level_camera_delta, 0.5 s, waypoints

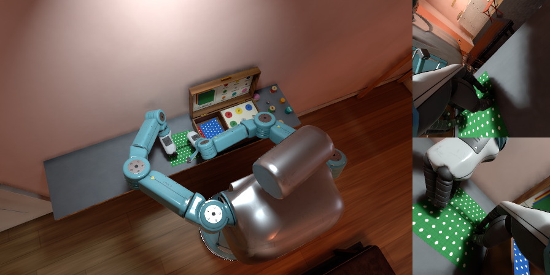R 30 1121 422, -1 100 1, -42 -1 91, 6, tips 15 32 124, 15 62 126, 6 43 74. L -71 1121 382, 13 99 6, -51 1 86, 12, tips 15 -26 125, 15 -61 126, 7 -44 74. Base. Camera 1136, 8 92 38, 100 -9 0

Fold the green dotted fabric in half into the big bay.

R502503496500500499494t500507500i500501500m500500500 L500503495500500500489t500489500i502513498m500500500 B500500500
